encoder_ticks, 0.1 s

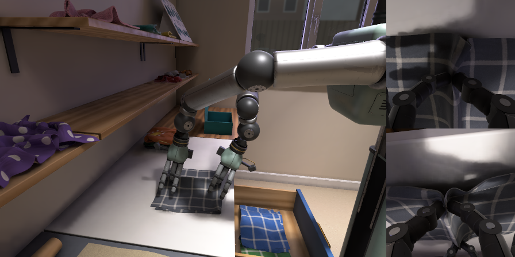R joints 82 -1 -112 91 -68 -32 91, 510 61 800, 41 1 -91, -1 100 1, 0, tips 0 -16 146, 23 97 133, 0 2 148, -23 92 138. L joints 87 4 -122 54 -56 7 -124, 682 75 800, 18 0 -98, 0 -100 0, 0, tips 0 11 144, 23 -87 141, 0 -6 145, -23 -86 142. Torso joints 744. Base. Camera 467 830 1268, 17 -93 -32, -98 -19 2
2986,2039,769,3081,1277,1681,3081,0,0,-16,146,23,97,133,0,2,148,-23,92,138,3042,2092,662,2663,1413,2126,642,0,0,11,144,23,-87,141,0,-6,145,-23,-86,142,744,0,0,2048

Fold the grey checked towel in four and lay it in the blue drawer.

3000,2042,785,3097,1253,1690,3096,0,0,2,138,23,90,138,0,-24,132,-23,90,139,3060,2098,670,2682,1400,2129,647,0,0,-20,125,23,-84,143,0,36,112,-23,-89,140,744,0,0,2048
